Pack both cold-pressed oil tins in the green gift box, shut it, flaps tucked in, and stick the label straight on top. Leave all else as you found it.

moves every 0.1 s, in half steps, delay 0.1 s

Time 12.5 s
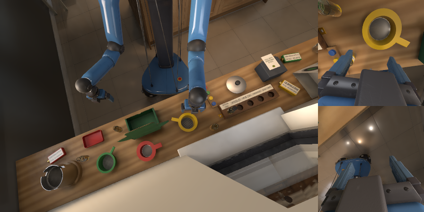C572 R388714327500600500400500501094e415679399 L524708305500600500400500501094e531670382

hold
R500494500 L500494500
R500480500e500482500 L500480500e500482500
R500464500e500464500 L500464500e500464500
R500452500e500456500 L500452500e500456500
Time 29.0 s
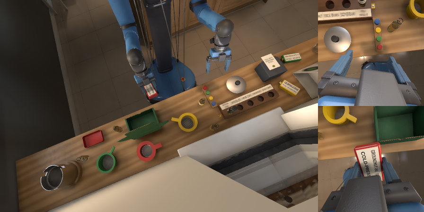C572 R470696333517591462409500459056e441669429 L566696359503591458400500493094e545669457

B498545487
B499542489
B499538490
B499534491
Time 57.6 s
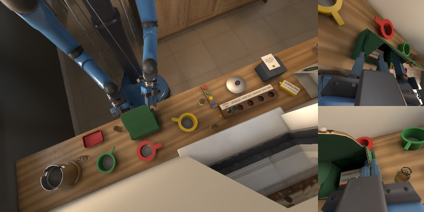C572 R430707283531545416406503467007e358669389 L466698308483572433431443457034e467670424

L502480499521506566500
L503478500521506566500
L503476500521506564500
L504474499521508564500
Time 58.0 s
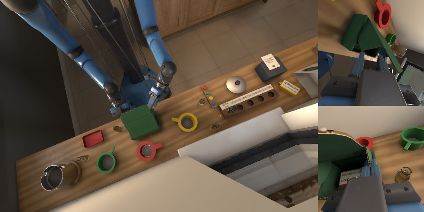C572 R430707283531545416406503467007e358669390 L467693308445563445463423448034e471670412

L507472500521506566503
L508470501521506566500
L507470500521506564500
L509470499521506564500
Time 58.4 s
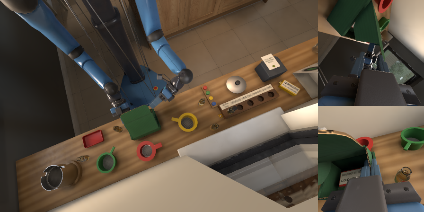C572 R430707283531545416406503467007e358669390 L468687308418536456500423437034e478668402

L508472497520506562500
L490476490516504550500
L466482483511504536500
R500500500 L452490481505502521500
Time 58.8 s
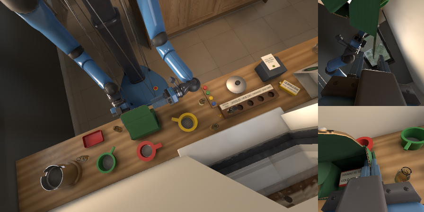C572 R430707283531545416406503467007e358669390 L469682307408507462525436427037e481667397

L452496481502500506462
L469500488
L489500495
hold
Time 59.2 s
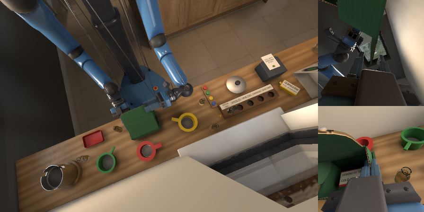C572 R430707283531545416406503467007e358669389 L459681303407500463530441425034e479667395

hold
hold
hold
hold
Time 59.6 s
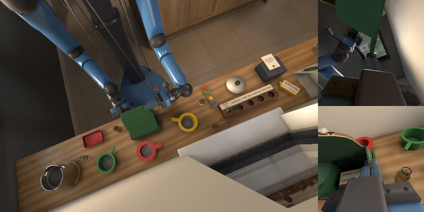C572 R430707283531545416406503467007e358669390 L459680303407500463530440426002e479667395

R500500500500500500525
hold
hold
hold
hold
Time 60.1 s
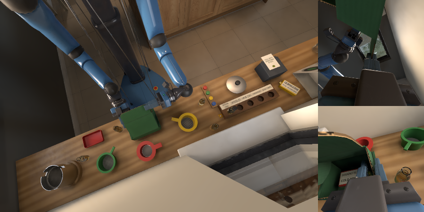C572 R430707283531545416406503467029e358669390 L459680303407500463530440426002e479667395

hold
R497494510
R487484529503502500500 L501502502501500502500
R476474542504496505504
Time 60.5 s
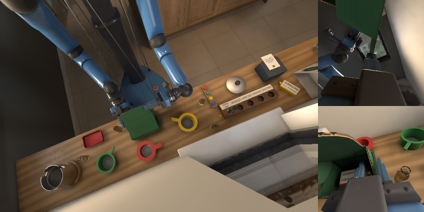C572 R429705286530546416405503468032e356669391 L459680303407500463530440425002e479667395

R469464542505486511500
R467460529508478519512 L501502502497500500500
R471466508509472523500 L500504503490500497500
R476472495509468523500 L499506506486500495500
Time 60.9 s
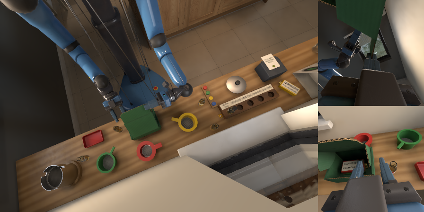C572 R422698292536554424412494453044e352667399 L459681304407500463529438427002e479667396

R477472492509466526507 L499508508480500492500
R473466493512460533500 L497514512462500485500
R473462493515452538507 L494524519445500478500
R484466494516446540500 L494532522432500475500
